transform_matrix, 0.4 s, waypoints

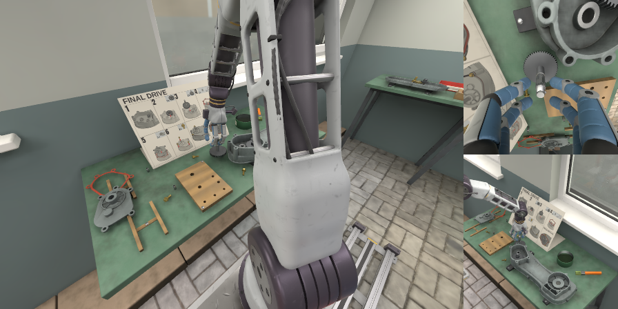R 784 -157 102, 3 17 -99, -99 15 0, 30, tips 19 -23 147, 18 23 147, -18 22 147, -18 -22 147. Base. Head -39 40. Camera 303 136 490, 59 -48 -64, -63 -77 0
matrix: -0.150 -0.988 0.030 0.784 -0.974 0.153 0.167 -0.157 -0.170 -0.004 -0.985 0.102; gripper: 0.030; thumb: 0.019 -0.023 0.147; index: 0.018 0.023 0.147; middle: -0.018 0.022 0.147; ring: -0.018 -0.022 0.147
base: 0.000 0.000 0.000
head: -0.685 0.699

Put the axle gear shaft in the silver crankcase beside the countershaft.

matrix: -0.151 -0.988 0.030 0.783 -0.974 0.154 0.167 -0.157 -0.170 -0.004 -0.985 0.102; gripper: 0.016; thumb: 0.019 -0.014 0.147; index: 0.018 0.016 0.147; middle: -0.018 0.016 0.147; ring: -0.018 -0.016 0.147
